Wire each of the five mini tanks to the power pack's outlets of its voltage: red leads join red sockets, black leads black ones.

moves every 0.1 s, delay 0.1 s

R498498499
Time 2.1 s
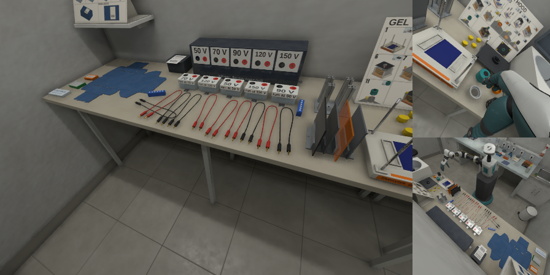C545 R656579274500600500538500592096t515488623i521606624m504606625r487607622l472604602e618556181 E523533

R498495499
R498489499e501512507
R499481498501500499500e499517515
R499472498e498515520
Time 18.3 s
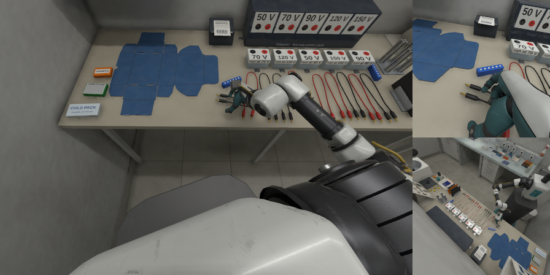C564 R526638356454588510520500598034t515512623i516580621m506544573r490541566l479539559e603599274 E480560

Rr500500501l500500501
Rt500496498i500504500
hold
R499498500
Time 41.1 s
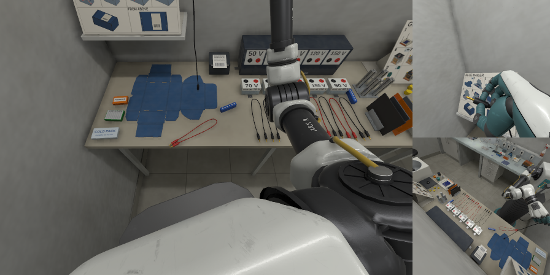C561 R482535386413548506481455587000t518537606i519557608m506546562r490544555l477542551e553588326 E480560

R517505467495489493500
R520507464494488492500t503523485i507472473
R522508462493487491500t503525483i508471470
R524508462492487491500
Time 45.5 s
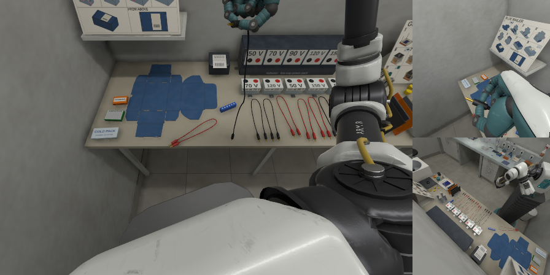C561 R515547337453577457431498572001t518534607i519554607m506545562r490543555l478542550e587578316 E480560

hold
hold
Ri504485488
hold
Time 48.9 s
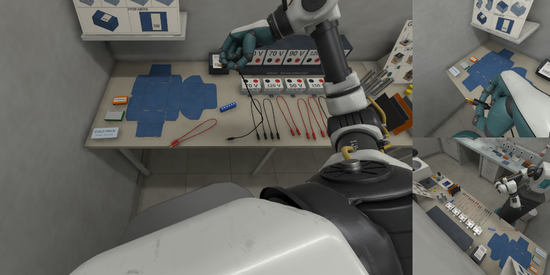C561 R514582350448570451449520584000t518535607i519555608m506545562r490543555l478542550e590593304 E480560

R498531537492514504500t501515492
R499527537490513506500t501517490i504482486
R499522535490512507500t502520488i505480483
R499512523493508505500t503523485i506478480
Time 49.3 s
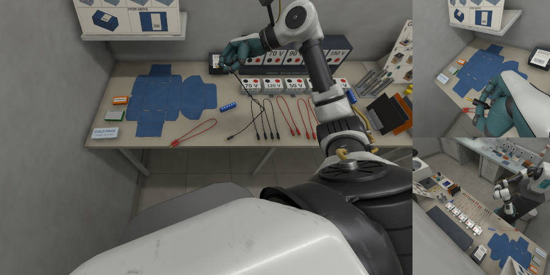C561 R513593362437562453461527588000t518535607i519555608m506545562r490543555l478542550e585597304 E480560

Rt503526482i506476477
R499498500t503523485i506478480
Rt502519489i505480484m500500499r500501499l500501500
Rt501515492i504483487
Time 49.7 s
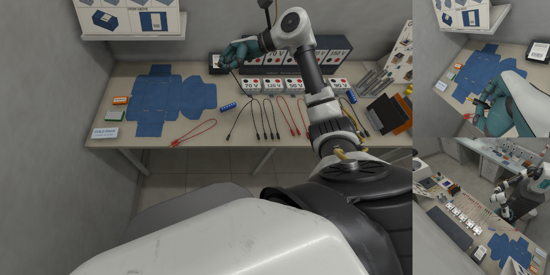C561 R513596369431556454466531589000t518535606i519555608m506545562r490543555l478542550e582599305 E480560

Rt501513493i504485489
Rr499500500
hold
hold
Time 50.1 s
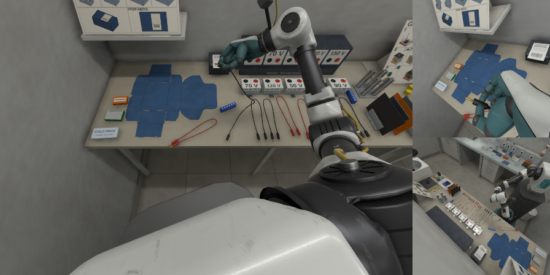C561 R513596369432557454466531589000t518535607i519555608m507545561r490544555l478543550e582599305 E480560

hold
hold
B503499500
B510497500
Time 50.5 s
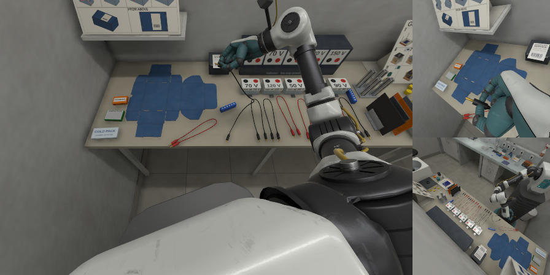C561 R513596369432557454466531589000t518535607i519555608m507545561r489544555l478543550e582599306 E480560

B519494500
B528490501
B535487501
B541485501
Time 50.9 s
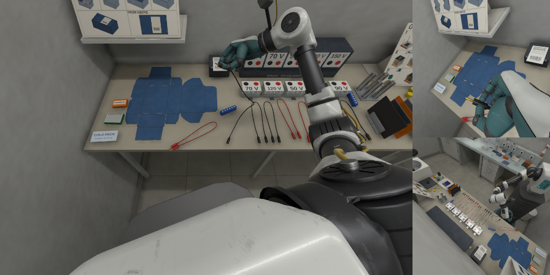C560 R513596369432557454466530589000t518535607i519555608m507545561r489544555l478543550e583599307 E480560

B545484500
B547483501
B547483501
B546484501
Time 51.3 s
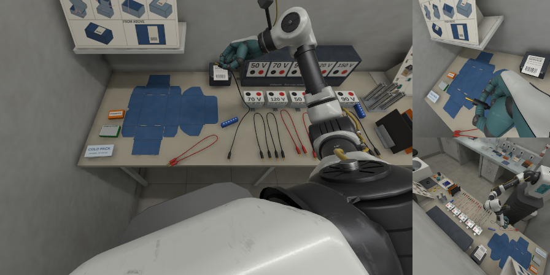C561 R513596369432557454466531589000t518535607i519555608m507545561r489544555l478543550e583599305 E480560

B543485500
B537487500
B530489501
B522492501
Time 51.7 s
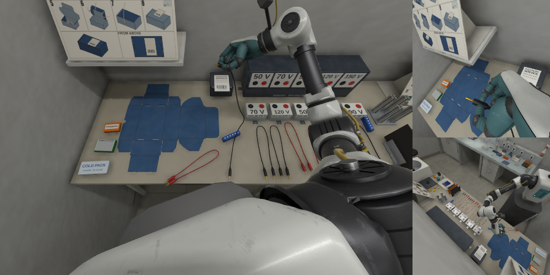C561 R513596368432557454466531589000t518535607i519555608m507545561r489544555l478543550e583599304 E480560

B513495500
hold
hold
hold
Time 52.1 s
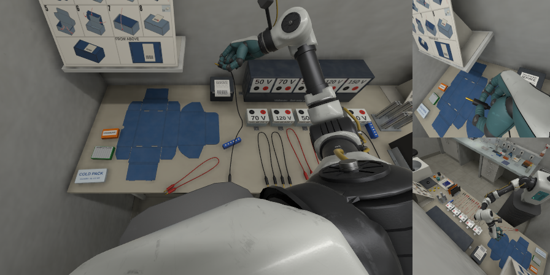C561 R513596368432557454466531589000t518535607i519555608m507545561r489544555l478543550e583599303 E480560

hold
hold
hold
hold
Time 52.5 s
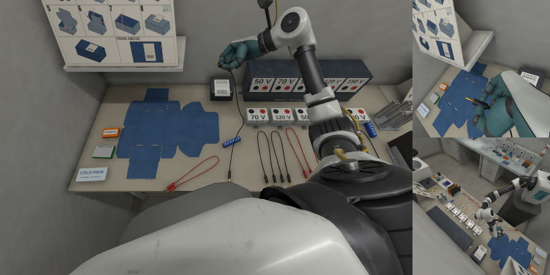C561 R513596369432557454466531589000t518535607i519555608m507545561r489544555l478543550e583599305 E480560

hold
hold
hold
hold
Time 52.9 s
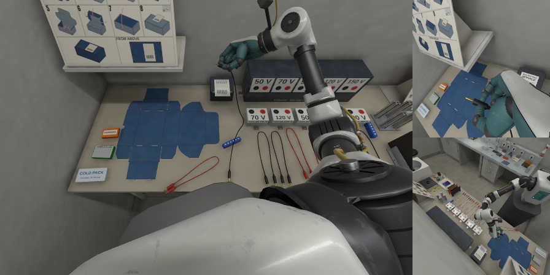C561 R513596369432557454466531589000t518535607i519555608m507545561r489544555l478543550e582599305 E480560

hold
R504504499492507502500
R508510498483515505500
R512515498473524510500
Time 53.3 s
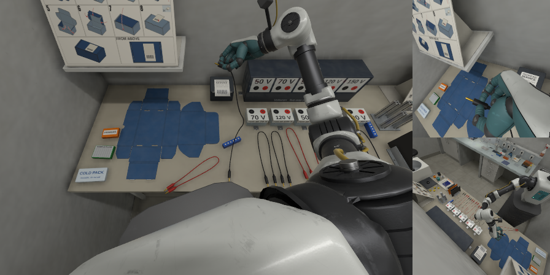C561 R513596369430555454468533589000t518535607i519555608m507545561r489544555l478543550e583599305 E480560

R512515498467528513500
R512514499463531515500
R511513500461531516500
R511513502461531516500
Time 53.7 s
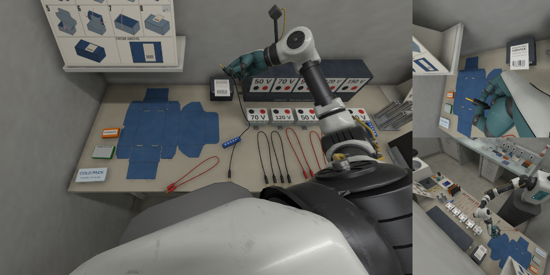C561 R517601369410526465489563577000t518535607i519555608m507545561r489544555l478543550e591599297 E480560

R512513503461531517500
R514514504461531517500
R516516504461530518500
R517517504461529518500
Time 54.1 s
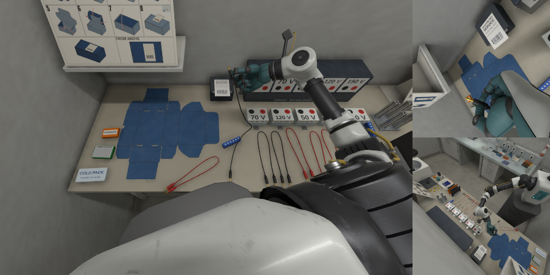C561 R522606372400496499496592539000t518535607i519555608m507545561r489544555l478543550e598599288 E480560

R517517505461529519500
R518518505461529519500
R519520504461529520500
R520522503462528521500
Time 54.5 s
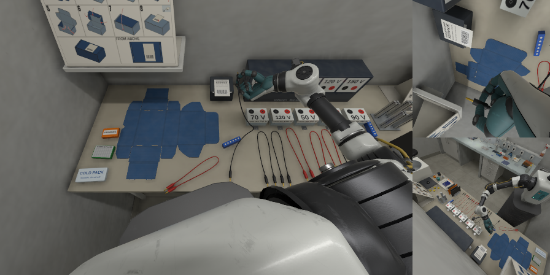C561 R530613376414483548475596489000t518535607i519555608m507545561r489544555l478543550e603598280 E480560

R520523503462528522500
R521524503462528523500
R522525502463529524500
R522527501464529525500t501516491i503485490m500500501r500500501l501499501
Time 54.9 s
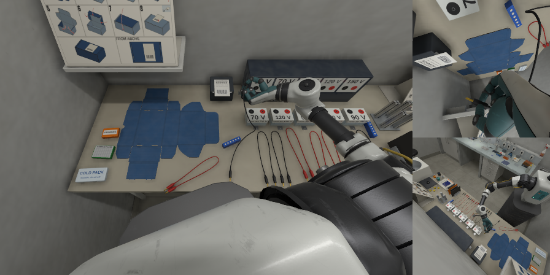C561 R539622378441494581441571462000t518535607i519555608m507545561r489544555l478543550e605598274 E480560

R522529500465529526500
R521530500466529527500
R521531501468529527500
R518531503474526525500
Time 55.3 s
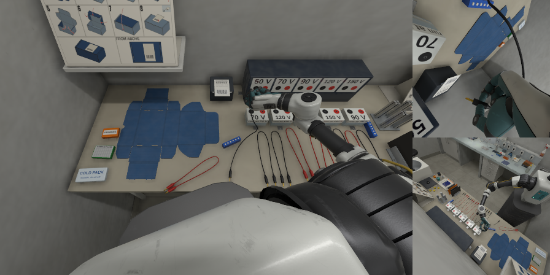C561 R549635379473520594409528468000t518535606i519555608m506545562r489543556l478542551e603601268 E480560

R513528504481521521500
R506517503489513513500
R501507502i503484490
hold
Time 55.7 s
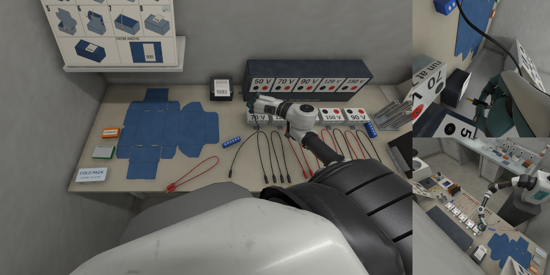C561 R554645380488537592401500487000t518535606i519555608m506545562r489543556l478542551e599607266 E480560

hold
R499498500
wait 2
R500498501
hold
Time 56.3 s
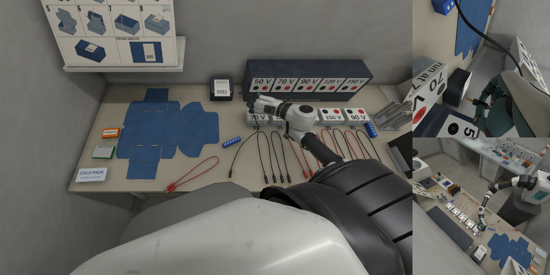C561 R555645381489537592401500489000t518535607i519555609m506545562r489543556l478542551e599607266 E480560

hold
hold
R498512502502500502500
R498526504504500504500
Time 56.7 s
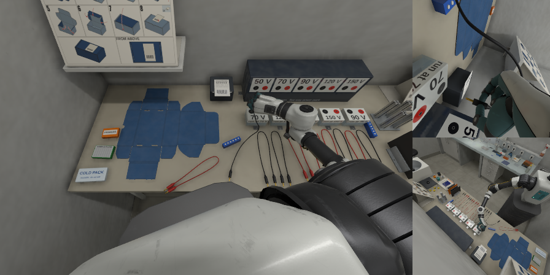C561 R555646381489537592401499488000t518535607i519555609m506545562r489543556l478542551e598608267 E480560

R497533504504500504500
R497527503
R498517501
R499511500
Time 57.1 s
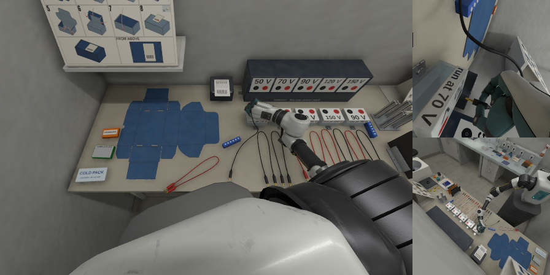C561 R555656382488533594401496488000t518535607i519555609m506545562r489543556l478542551e590615267 E480560

R499506500
R499505499
hold
Rt502518489i504482487
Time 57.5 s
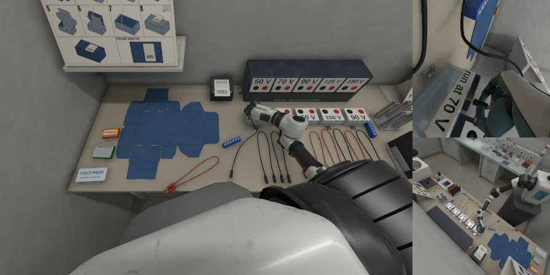C561 R554659382488533594401496488000t517535607i519555609m506545562r489543556l478542551e587616268 E480560

Rt503521487i505480485
R499499501t502517490i504483488r500500499
Rt502516491i504484489
R499501500500500501500
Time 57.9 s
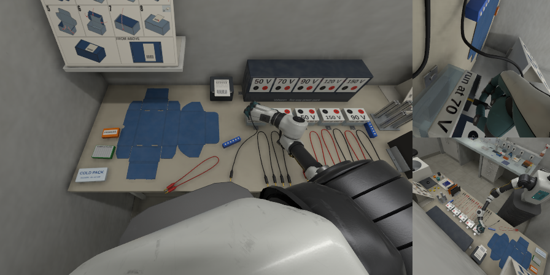C561 R555659382488533594401496488000t517535606i519555609m506545562r490543556l478542551e587617268 E480560

R499505500500500503500
R499509500500500505500
R499510500499500505500t503519488i505481486
R500509500499500507500t503522485i505478483
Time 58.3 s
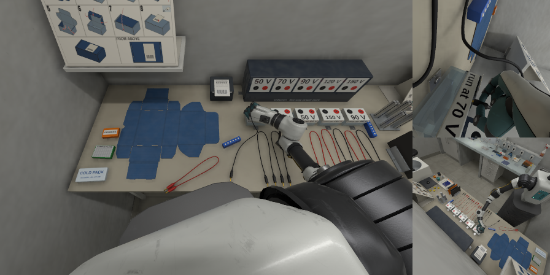C561 R555661383486532594401491488000t516535606i519555609m506545562r490543556l478542551e585618269 E480560

R500510499498500511500t505525483i506476480
R499510499499501507500t506527480i507474477
R498508500500501494500t507529477i508472473
R498507500t508530476i508470472
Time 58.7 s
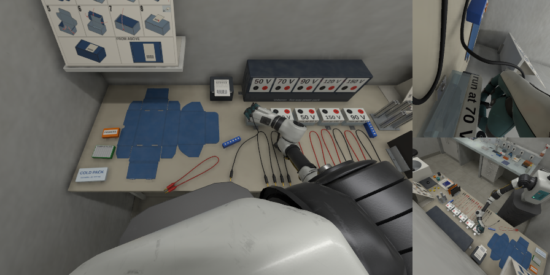C561 R555663382483532593402483488000t515536606i518555609m506545562r490543556l478542551e582619271 E480560

R499507501499500501500
R499507501499500508500
R498506501499500503500
R497505501500501496500
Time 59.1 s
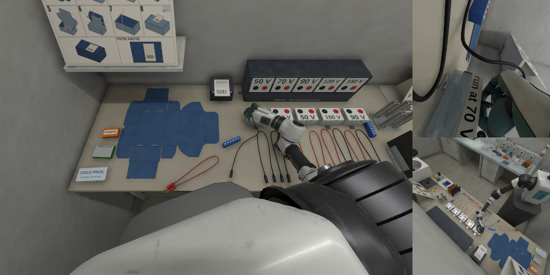C561 R555663383483532593402484488000t514537605i518556609m506545562r490543556l478542551e582619271 E480560

R497505500
hold
hold
R497501501500500495500t508529477i508470472
R497497501500500491500t507522485i506476480m500499503r500499502l500499501
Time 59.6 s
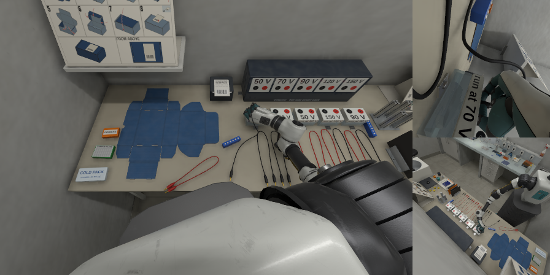C561 R555663383485532594402487489000t514537605i518556609m506545562r490543556l478542551e583619271 E480560

R497496501501500491500t504507496i502492493m500499506r500498506l501499503
R497496500t503495501i500506498m500499510r500499506l501498507
R498494493t502493502i499508499r500498507
R500490485t501493503i499509500m500500505r500499505
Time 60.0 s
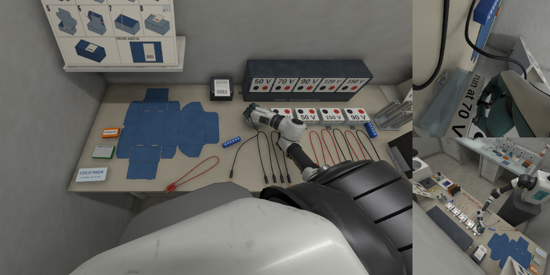C561 R555662382488533594401496489002t517534606i519558607m507544571r490542561l479539556e585618267 E480560

R502481480t500496500i499504500r500499503l500500502
R502474480t500500499m500500501r500500502l500500502
R500478487i500499500
R499489494
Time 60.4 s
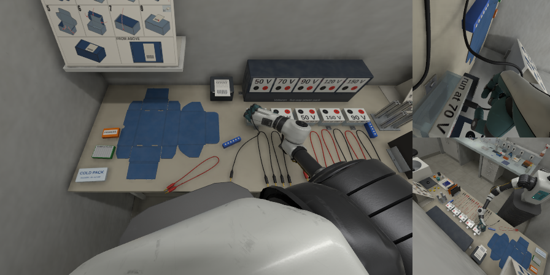C561 R556657376488533594401496488010t518529607i518565607m507544573r490540566l478539559e592614262 E480560

R499497499500500500500
hold
hold
hold
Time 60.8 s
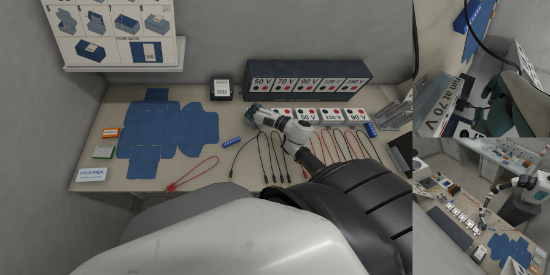C561 R555654374488533594401496488009t518530606i518564608m507544574r490540566l478539560e595612260 E480560

hold
hold
R499500500
Rr501500500
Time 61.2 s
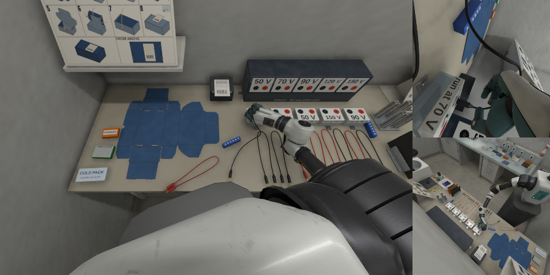C561 R555654374488533594401496488009t518530606i518564608m507544574r490540566l478539560e595612260 E480560

hold
hold
R492487495505493493500t499493500i499506500
R485476491512486486500t497484504i497518505
